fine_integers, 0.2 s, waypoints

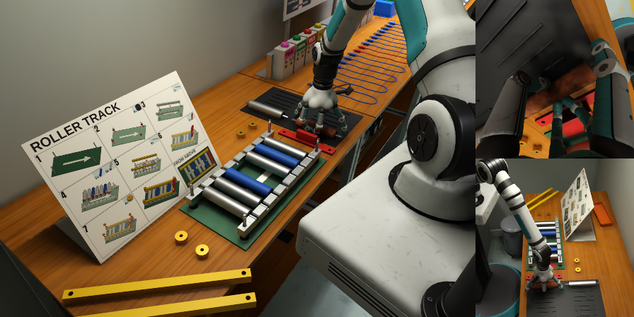R 524 -314 20, 0 0 -100, -20 98 0, 30, tips 0 -25 145, 89 -29 145, 8 20 144, -8 21 144, -90 -29 145. Base. Camera -41 501 662, 60 -50 -63, -65 -76 -1
52415,-31447,1986,-3227,31232,13,2990,0,-2487,14457,8900,-2889,14536,848,2029,14425,-787,2053,14440,-8958,-2918,14511,0,0,0

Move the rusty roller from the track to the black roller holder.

52387,-31468,2112,-3227,31233,21,2818,0,-2405,14447,8864,-2884,14552,842,1919,14326,-885,1950,14339,-8922,-2915,14527,0,1,1
